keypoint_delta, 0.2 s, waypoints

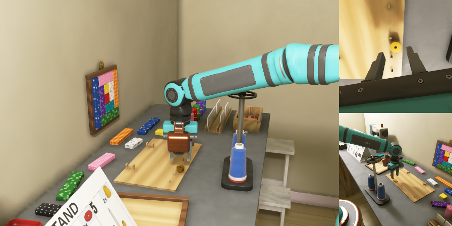R 34 508 1092, 0 100 0, 100 0 -8, 46. Base. Camera 572, 0 31 95, 100 0 0

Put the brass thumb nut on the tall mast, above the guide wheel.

R500526502501500499501500499 B500500500
